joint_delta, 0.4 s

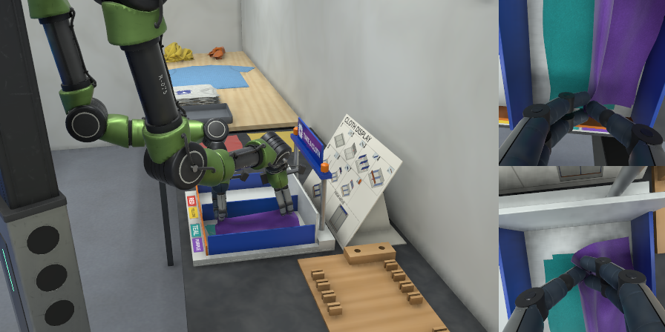R joints -12 5 78 28 -51 114, 552 -100 88, 19 -12 -97, -48 -88 2, 0, tips 0 -4 145, 12 7 147, -12 10 145. L joints -26 0 84 39 -87 85, 387 -6 89, 1 1 -100, -47 -88 -2, 0, tips 0 14 143, 12 1 145, -12 2 145. Torso joints 838. Base. Camera -298 -1047 795, 55 73 -41, 79 -61 -2

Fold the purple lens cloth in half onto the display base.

R490514468502522499500t500512493i500487494m500497499 L513503481499504480500t500492497i500506497m500506497 B500500500
